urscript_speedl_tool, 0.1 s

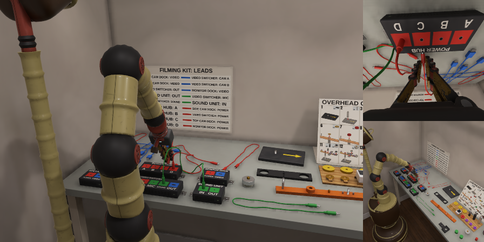R -81 612 1273, 14 86 49, -96 -1 29, 11. Base. Camera 1489, -1 33 94, 100 4 0

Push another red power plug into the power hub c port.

speedl(in_tool([0.000, 0.001, -0.041, 0.00, 0.00, 0.00]), a=5)
rq_move(241)
set_base([0.000, 0.000, 0.00])
